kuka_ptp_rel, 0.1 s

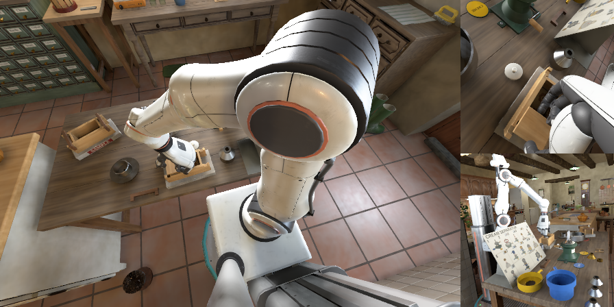R joints -46 3 130 -25 62 121, 351 286 89, -2 48 -88, 5 -88 -48, 38, tips 21 26 166, 22 107 167, 9 62 105, -14 57 93, -30 55 84. Torso joints 451. Base. Camera 3 140 739, 46 -13 -88, -27 -96 0

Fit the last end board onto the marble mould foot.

PTP_REL {A1 0.21, A2 -0.02, A3 0.23, A4 1.53, A5 -1.44, A6 -0.48}
GRIP(37.9)
